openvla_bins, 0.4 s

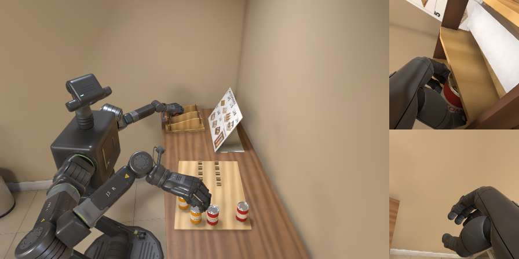R 15 229 815, 40 81 43, 89 -23 -40, 24, tips 16 27 124, 21 67 125, 4 66 125, -13 67 121, -28 69 109. L -132 -113 1960, 10 32 94, -96 29 1, 47, tips 15 -16 124, 21 -78 126, 5 -79 125, -13 -76 121, -27 -74 109. Base. Camera 1843, 1 -83 -56

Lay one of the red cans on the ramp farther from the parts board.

128 128 128 128 128 128 65 128 128 128 128 128 128 128 128 128 128 128 128 128 128 128 128 129 129 129 128 128 85 128 134 130 128 125 129 128 125 129 128 128 128 128 128 128 128 128 128
